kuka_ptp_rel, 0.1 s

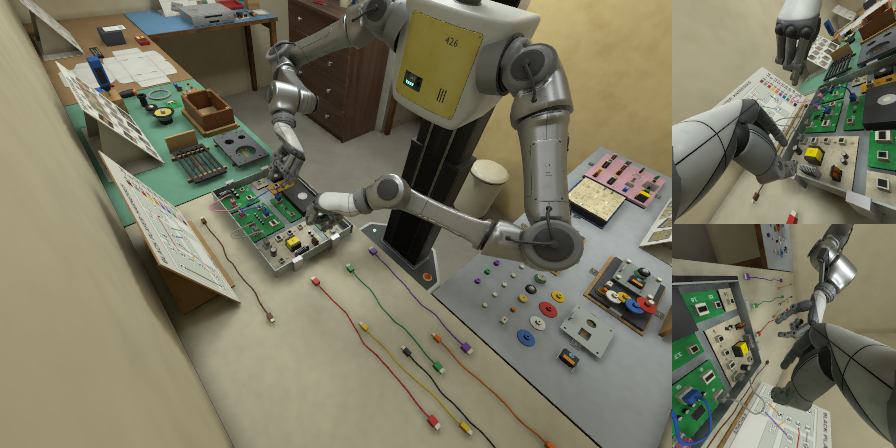R joints 31 56 -53 131 40 -41 -37, 562 -107 191, 69 14 -71, -19 98 1, 18, tips 15 26 134, 17 75 135, 7 47 80, -11 44 71. L joints 34 49 -68 123 6 -42 50, 544 56 135, 27 -21 -94, -64 69 -34, 15, tips 15 -29 134, 16 -73 136, 7 -47 80, -11 -43 71. Torso joints 820. Base. Camera 896 491 760, -47 -48 -74, -77 63 7

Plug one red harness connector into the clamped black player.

R: PTP_REL {A1 2.23, A2 -1.68, A3 -1.03, A4 -0.89, A5 1.24, A6 -1.09, A7 -0.07}
R: GRIP(18.3)
L: PTP_REL {A1 -1.53, A2 0.88, A3 1.79, A4 -0.61, A5 1.54, A6 1.73, A7 1.90}
L: GRIP(14.6)
